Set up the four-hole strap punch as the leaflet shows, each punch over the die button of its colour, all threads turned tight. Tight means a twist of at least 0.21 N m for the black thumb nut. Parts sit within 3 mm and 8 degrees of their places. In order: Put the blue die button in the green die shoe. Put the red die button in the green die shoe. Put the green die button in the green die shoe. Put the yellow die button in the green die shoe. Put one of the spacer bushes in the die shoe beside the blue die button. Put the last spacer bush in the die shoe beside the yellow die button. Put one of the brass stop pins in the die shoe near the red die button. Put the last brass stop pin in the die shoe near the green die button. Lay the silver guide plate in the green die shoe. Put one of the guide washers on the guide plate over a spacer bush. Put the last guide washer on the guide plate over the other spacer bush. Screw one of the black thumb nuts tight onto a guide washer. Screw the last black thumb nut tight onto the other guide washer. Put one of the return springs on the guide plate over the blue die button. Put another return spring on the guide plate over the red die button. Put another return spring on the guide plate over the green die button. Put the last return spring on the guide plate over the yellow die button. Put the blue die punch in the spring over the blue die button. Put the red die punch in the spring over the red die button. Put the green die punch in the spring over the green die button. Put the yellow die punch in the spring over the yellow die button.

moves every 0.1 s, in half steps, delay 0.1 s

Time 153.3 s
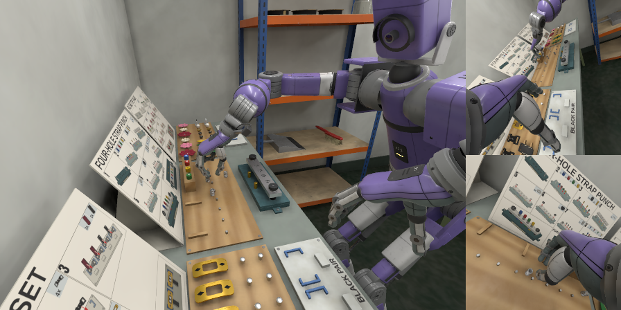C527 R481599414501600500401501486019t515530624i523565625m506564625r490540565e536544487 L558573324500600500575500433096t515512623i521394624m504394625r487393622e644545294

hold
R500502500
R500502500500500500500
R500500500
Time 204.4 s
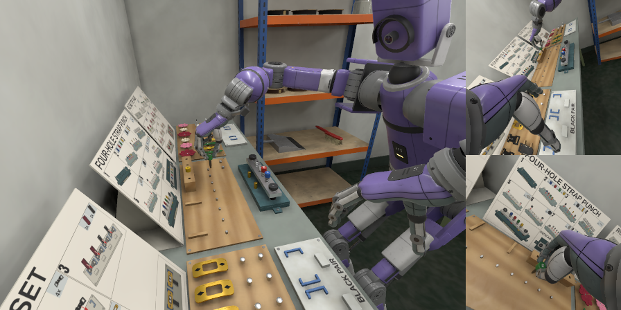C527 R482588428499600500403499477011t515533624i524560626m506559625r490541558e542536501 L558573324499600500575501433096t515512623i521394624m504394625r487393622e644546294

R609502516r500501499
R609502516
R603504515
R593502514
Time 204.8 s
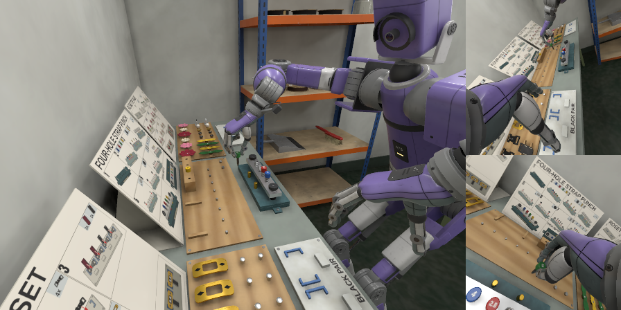C527 R505588431498600500403498477011t515533624i524560626m506559625r490543556e548535511 L558573324500600500575501433096t515512623i521394624m504394625r487393622e644545294

R571506510
R548512507
R524510503t500512497
hold
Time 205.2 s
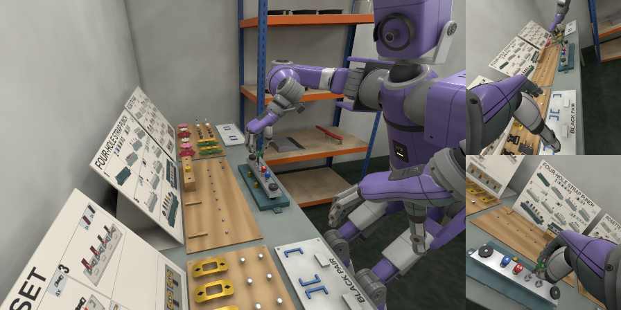C527 R521589433499600500403499477011t515533624i524560626m506559625r490543556e551536515 L558573324499600500575501433096t515512623i521394624m504394625r487393622e644545294

R500500500500500498500
hold
hold
R500500500
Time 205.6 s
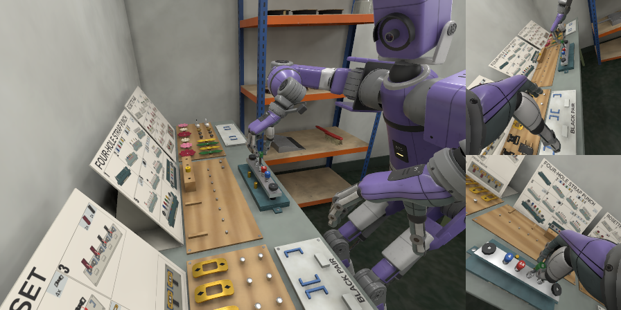C527 R522590433500600500403500477011t514533625i524559626m506559626r490543556e551537515 L558573324499600500575501433096t515512623i521394624m504394625r487393622e644545294

R500504500
R500514502
R500524502
R500530500e498508500
R500532498e496506498
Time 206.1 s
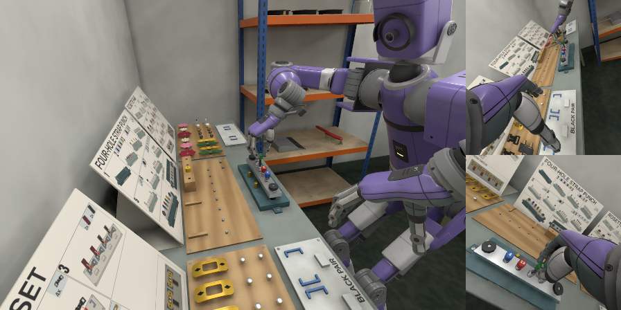C527 R522592433500600500403500477011t514533625i524559626m506559626r490543556e551538515 L558573324499600500575501433096t515512623i521394624m504394625r487393622e644545294

R500528500
R502524500
R500514500
hold
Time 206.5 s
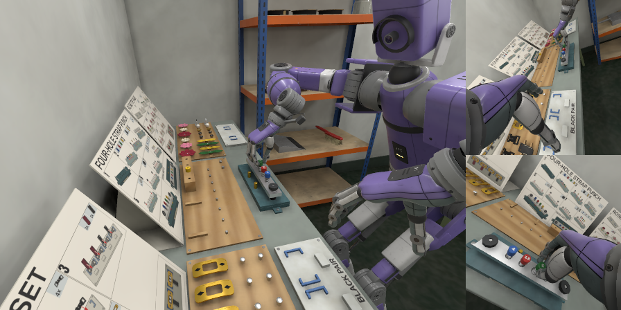C527 R522599433500600500403500477011t514533625i524559626m506559626r490543556e550540515 L558573324499600500575501433096t515512623i521394624m504394625r487393622e644546294

hold
hold
Rt500506498i499497499m500497499
Rt500501500i500499500m500499500
Rt500499500i500501500m500501500
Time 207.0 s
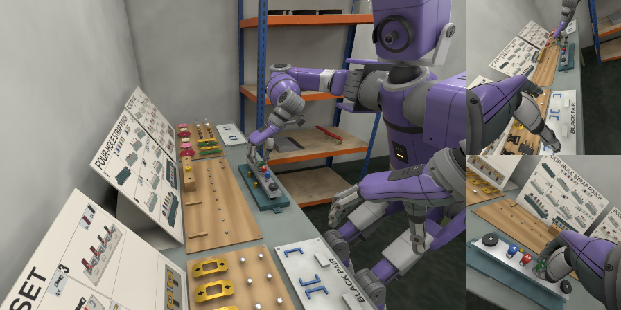C527 R522599433500600500403500477012t514533625i524560626m506559626r490543556e550540514 L558573324499600500575501433096t515512623i521394624m504394625r487393622e644545294

Rt500499500i500502500m500502500
Rt500498500i500503500m500503500
Rt500498500i500503500m500503500
Rt500495500i500505500m500506500r500499504
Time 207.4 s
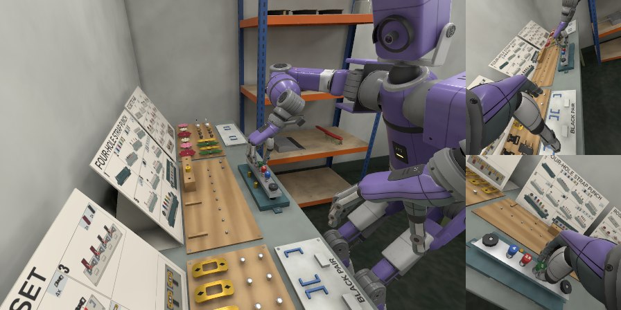C527 R522599433500600500403500477017t514530625i524562626m506562626r490543556e550540514 L558573324499600500575501433096t515512623i521394624m504394625r487393622e644545294

Rt501497499r500499505
Rr500499505
Rr500499505
Rm500500499r500499505
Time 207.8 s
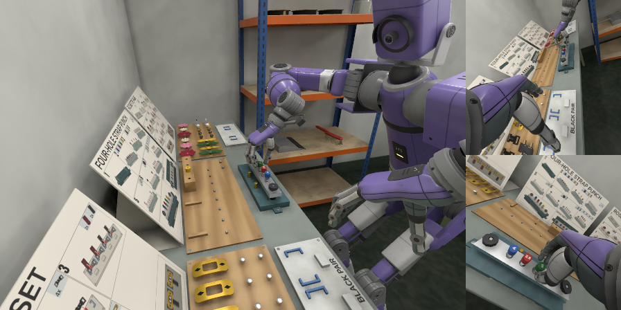C527 R522599433500600500403500477025t515527624i524567626m506567626r490542561e550540514 L558573324499600500575501433096t515512623i521394624m504394625r487393622e644545294

hold
R500492500
R500476500
R486464501t500499500m500501500
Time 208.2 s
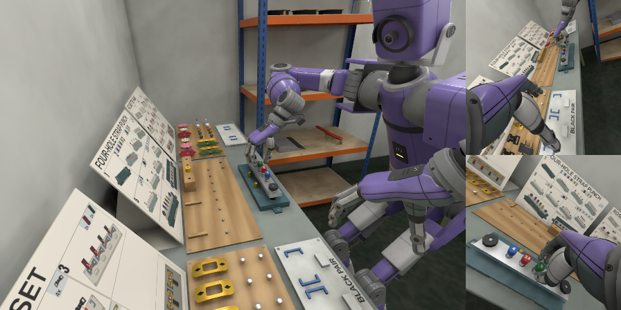C527 R522598433500600500403500477024t515527624i524567626m506567625r490541566e550540514 L558573324499600500575501433096t515512623i521394624m504394625r487393622e644545294

R460462502
R431474505
R409486504
R399496505
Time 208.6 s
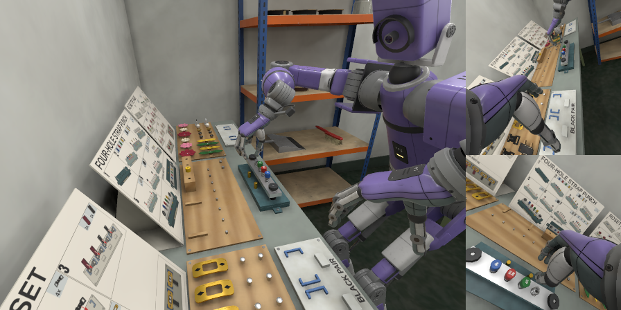C527 R511591434500600500403500477026t515526624i524567626m506567625r490541566e551537515 L558573324499600500575501433096t515512623i521394624m504394625r487393622e644545294

R399500505e486494480
R397500505
R395500505
R395502505
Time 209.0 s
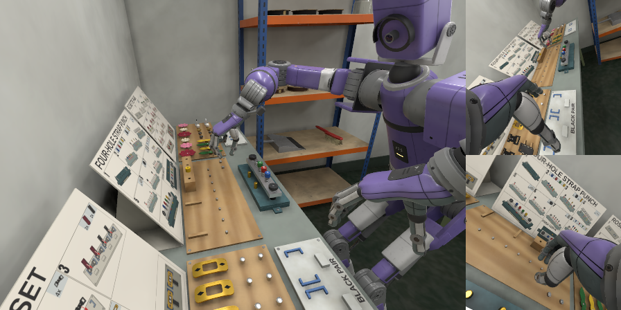C527 R489591435500600500403500477026t515526624i524567626m506567625r490541566e547536510 L558573324499600500575501433096t515512623i521394624m504394625r487393622e644545294

R399500505
R401502504
R407502504500500500500
R423504504
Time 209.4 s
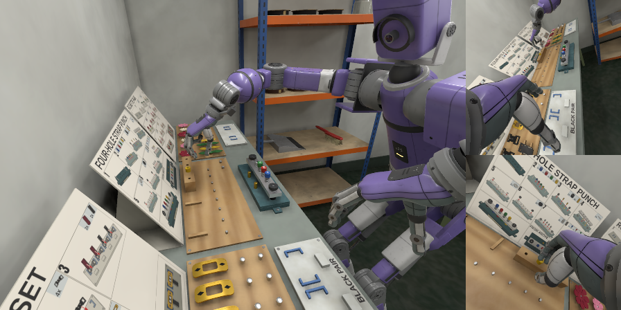C527 R467591437501600500403501477026t515526624i524567626m506567625r490541566e542538501 L558573324499600500575500433096t515512623i521394624m504394625r487393622e644545294

R447510503
R470510501
hold
R498502500
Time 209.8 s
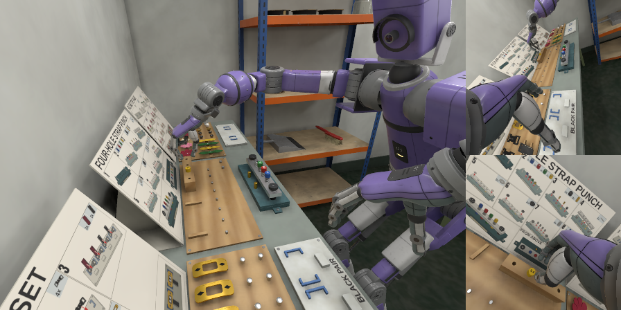C527 R457592438501600500403501477026t515526624i524567626m506567625r490541566e538540493 L558573324499600500575501433096t515512623i521394624m504394625r487393622e644545294

hold
hold
R500514498
R500530496
R500546496
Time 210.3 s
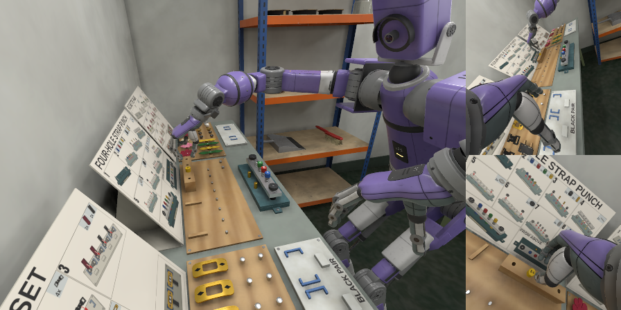C527 R457593438500600500403500477026t515526624i524567626m506567625r490541566e538540492 L558573324499600500575501433096t515512623i521394624m504394625r487393622e644545294

R498550498500500502500t500502500i500496499m500498500
R500544500t500504500i500493499m500496500
R500528502m500496500
R500514502t500503500i500496500m500496500
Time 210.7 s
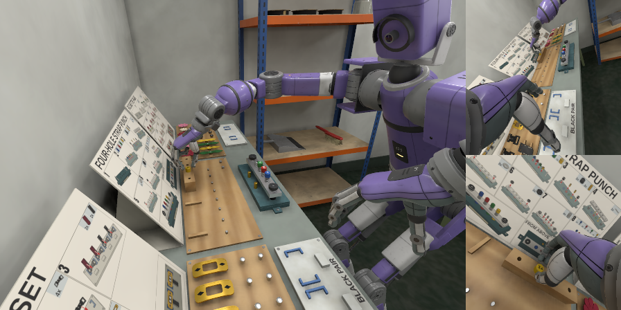C527 R457603437500600500403500477022t515528624i524563625m506566625r490541566e538545492 L558573324499600500575501433096t515512623i521394624m504394625r487393622e644545294

Rt500503500i500496500m500496500
Rt500503500m500496500
Rt500498500i500499500m500496500
Rt500498500i500501500m500496500
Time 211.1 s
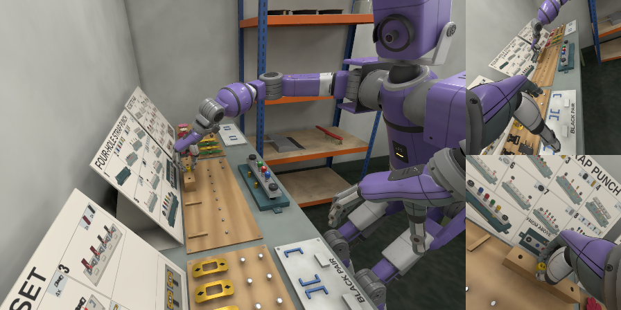C527 R457605437500600500403500477014t515531624i524559625m506561625r490541566e538546491 L558573324499600500575501433096t515512623i521394624m504394625r487393622e644545294

Rm500495500
Rt500502500i500499500m500500499
Rt501506499i499497499m500499499r500500499
Rr500500497
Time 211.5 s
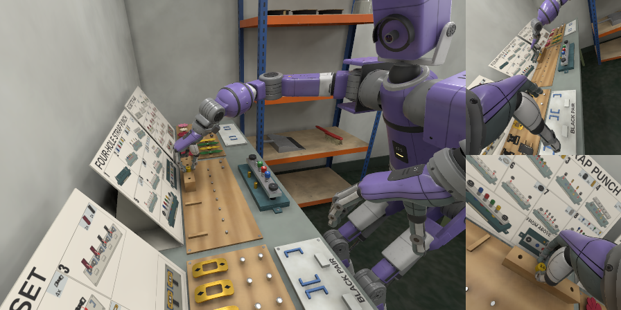C527 R457605437500600500403500477015t515529624i524560625m506558626r490541566e538546491 L558573324499600500575501433096t515512623i521394624m504394625r487393622e644545294

R500498498i499497499m500498499
R500482500t500506499m500497499r500500497
R500460500t500507498i499496499r500500497
R506434501m500497499
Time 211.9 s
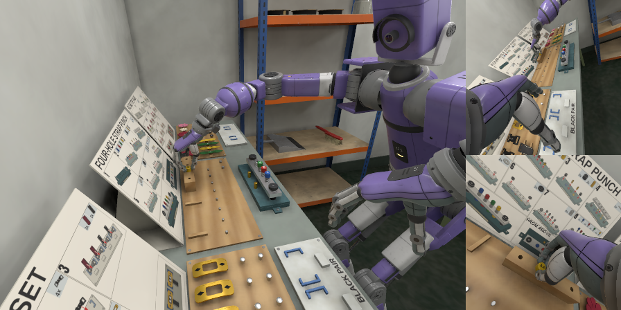C527 R457604437500600500403500477013t515531624i524559625m506558625r490541563e538545492 L558573324500600500575501433096t515512623i521394624m504394625r487393622e644545294

R520422500t500508498i499495499m500496499r500501497e508454519
R552438503r500501497
R586466509m500495498
R603488511t501509498i500495498r500501497
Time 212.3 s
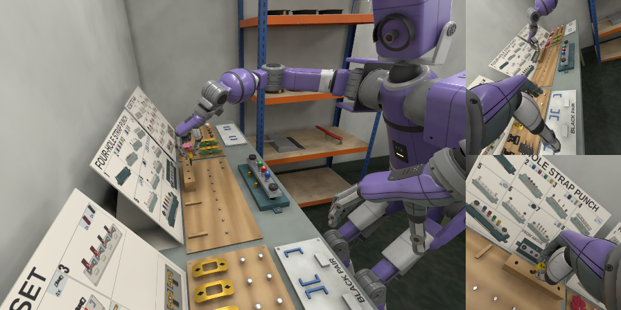C527 R462589437499600500403499477012t515531624i523559626m506558625r490542559e540537497 L558573324499600500575501433096t515512623i521394624m504394625r487393622e644545294

R608496509t501510498i499494498
R612500510t501511497r500501498
R612500510
R610500510
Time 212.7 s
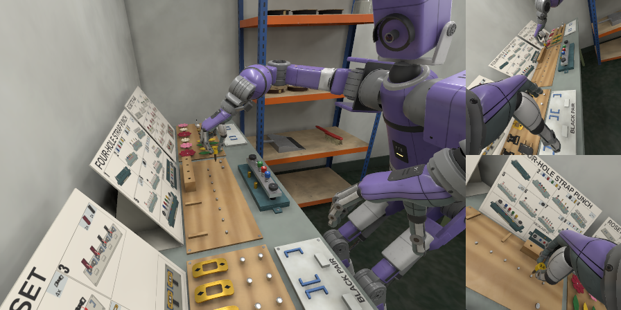C527 R485588439499600500403499477012t515531624i524558625m506558625r490543556e548536511 L558573324500600500575501433096t515512623i521394624m504394625r487393622e644545294

R610502510
R602502509e528496535
R594504508e525496527
R572508506e516498518
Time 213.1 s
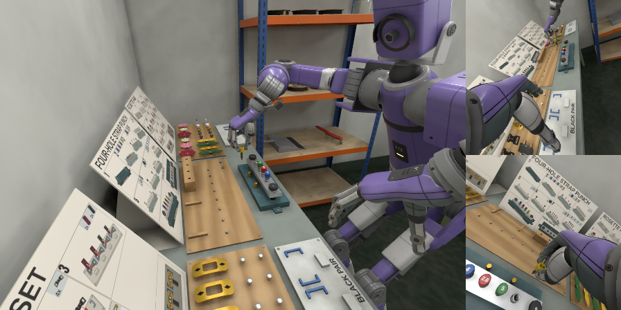C527 R508588441499600500403499477012t515531624i523558625m506558625r490543556e555536520 L558573324499600500575501433096t515512623i521394624m504394625r487393622e644545294

R548510505e511506509
R524508503e504502504
R508504501e502502500
hold
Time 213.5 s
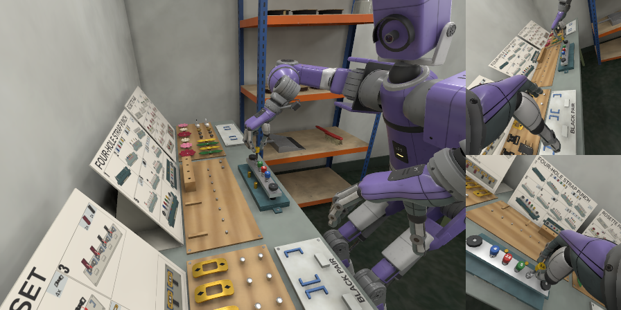C527 R520589442499600500403499477012t515531624i523558625m506558625r490543556e558537522 L558573324499600500575501433096t515512623i521394624m504394625r487393622e644545294

hold
hold
R498502498
hold
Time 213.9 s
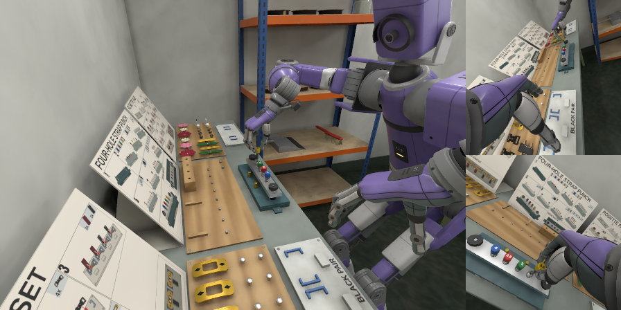C527 R520590442500600500403500477012t515531624i523558625m506558625r490543556e558537522 L558573324499600500575501433096t515512623i521394624m504394625r487393622e644545294

R498504500
R498512500
R500524500
R500530500
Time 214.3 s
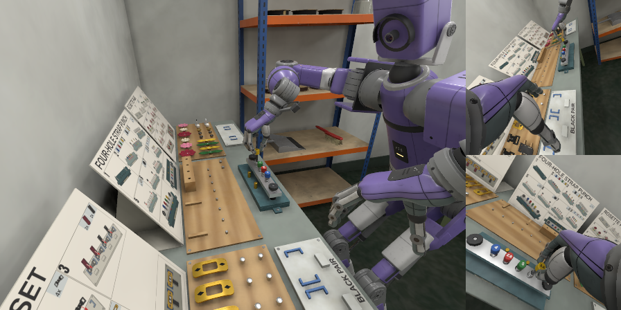C527 R519592441500600500403500477012t515531624i523558625m506558625r490543556e557537522 L558573324499600500575501433096t515512623i521394624m504394625r487393622e644545294

R500532500
R500528500
R500526500
R500516500
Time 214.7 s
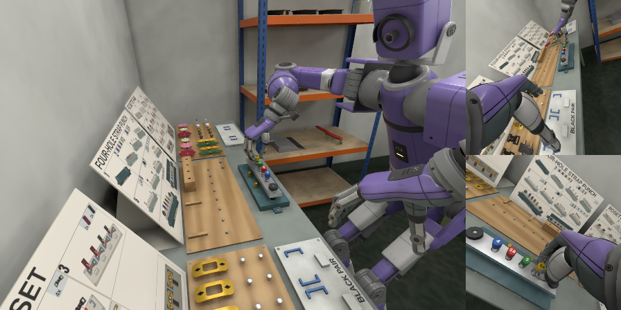C527 R519598442500600500403500477012t515531624i523558625m506558625r490543556e557540522 L558573324499600500575501433096t515512623i521394624m504394625r487393622e644545294

hold
hold
Rt500508498i500496499m500496499
Rt500503499i500499499m500499499
Rt500499500i500501500m500501500
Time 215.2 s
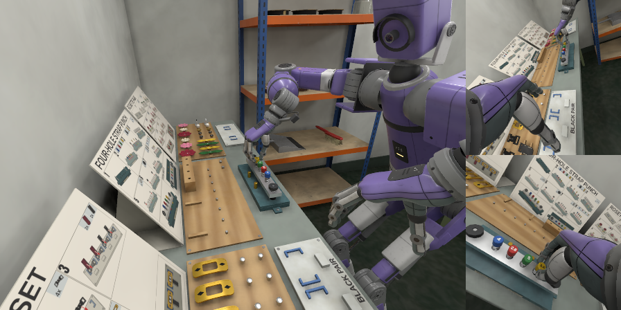C527 R519599442500600500403500477012t515531624i524558626m506558625r490543556e557541522 L558573324499600500575501433096t515512623i521394624m504394625r487393622e644545294

Rt500499500i499501500m500501500
Rt500498500i499502500m500502500
Rt500498500i500503500m500503500
Rt500495500i500507500m500507500r500499502
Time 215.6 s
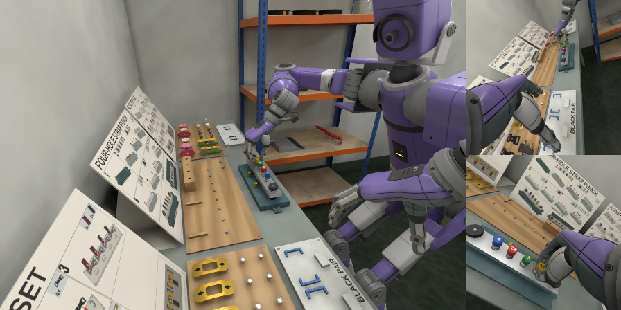C527 R519599442500600500403500477016t515529624i523560625m507560625r490543556e557541522 L558573324499600500575501433096t515512623i521394624m504394625r487393622e644545294

Rt500497500r500499505
Rt500499500i500504500r500497506
Rr500498506
R500498500t501499500i500502500m500503500r500499505
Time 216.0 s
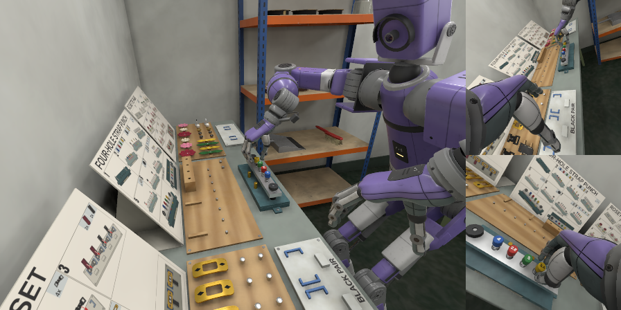C527 R519599442500600500403500477025t514526624i523567626m507566625r490541561e557541522 L558573324499600500575501433096t515512623i521394624m504394625r487393622e644545294

R500486500t500493500i500508500m500508500r500500504
R500470500t500488500i500512500m500513500
R500452502
R497438506
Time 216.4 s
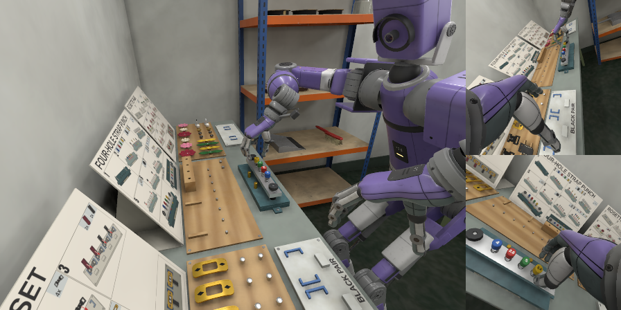C527 R519595442500600500403500477043t515518624i523576626m507576625r490540565e557540522 L558573324499600500575501433096t515512623i521394624m504394625r487393622e644545294

R488430521e520470516 Le498500500
R476430536e530472523
R471444545
R471460549
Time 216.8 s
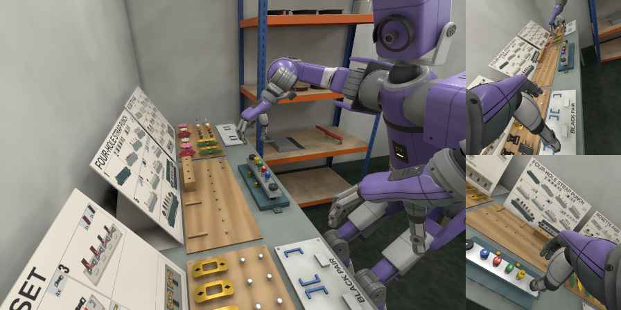C527 R516580447500600500403500477050t515514624i523579626m507580625r490540566e561534525 L558573324499600500575501433096t515512623i521394624m504394625r487393622e644545294

R476476540
R481484528
R490492515
hold
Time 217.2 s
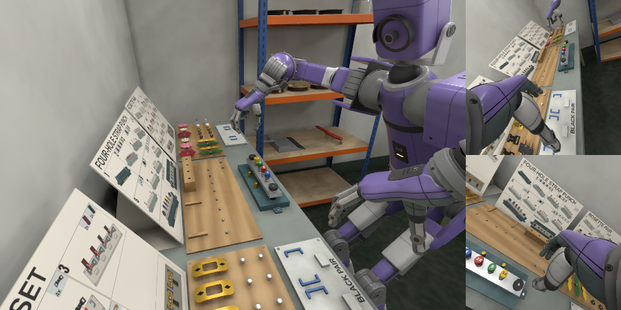C527 R511576455500600500403500477050t515514624i523579626m507580625r490540566e567534529 L558573324499600500575501433096t515512623i521394624m504394625r487393622e644545294

hold
hold
hold
hold
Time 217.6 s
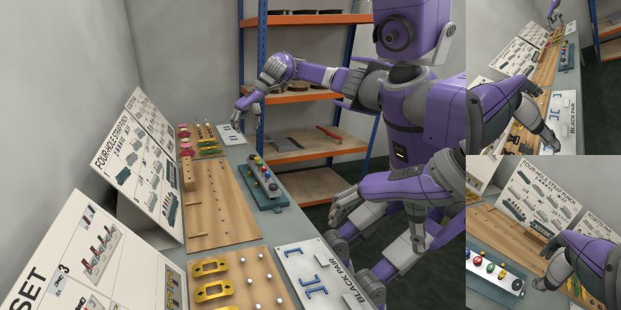C527 R511575455500600500403500477050t515514624i523579626m507580625r490540566e567534530 L558573324499600500575501433096t515512623i521394624m504394625r487393622e644545294

hold
hold
hold
hold
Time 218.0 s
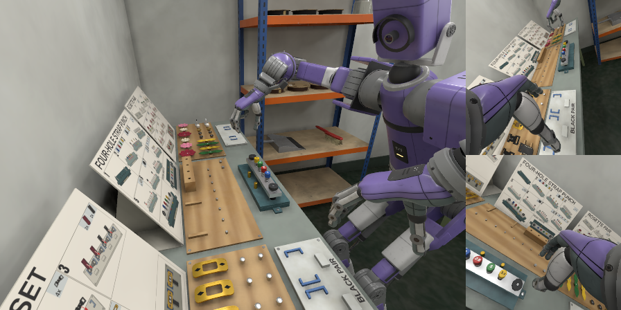C527 R511575455500600500403500477050t515514624i523579626m507580625r490540566e567534530 L558573324499600500575501433096t515512623i521394624m504394625r487393622e644545294

done
